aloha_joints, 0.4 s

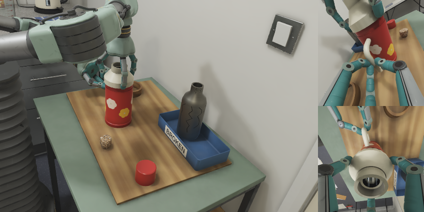R joints 116 49 -107 101 -108 109 -120, 488 -281 190, 0 0 -100, 70 -71 0, 92, tips 0 -56 146, 47 28 147, -44 27 147. L joints 66 20 -85 105 42 -25 129, 499 -179 107, 30 -91 -27, -95 -31 0, 5, tips 0 17 145, 7 -5 144, -4 -5 143. Torso joints 309. Base. Camera 83 -1006 622, 53 65 -54, 81 -57 11
[1.154, 0.344, -1.480, 1.830, 0.732, -0.440, 2.260, 0.04, 0.000, 0.017, 0.145, 0.007, -0.005, 0.144, -0.004, -0.005, 0.143, 2.022, 0.852, -1.864, 1.757, -1.890, 1.905, -2.099, 0.65, 0.000, -0.056, 0.146, 0.047, 0.028, 0.147, -0.044, 0.027, 0.147, 0.309, 0.000, 0.000, 0.000]

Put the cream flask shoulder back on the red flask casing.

[1.157, 0.344, -1.484, 1.829, 0.733, -0.437, 2.256, 0.07, -0.002, -0.007, 0.131, 0.000, 0.016, 0.134, 0.015, 0.008, 0.127, 2.006, 0.854, -1.865, 1.760, -1.894, 1.891, -2.092, 0.55, 0.000, -0.033, 0.144, 0.017, 0.010, 0.141, -0.015, 0.009, 0.140, 0.309, 0.000, 0.000, 0.000]
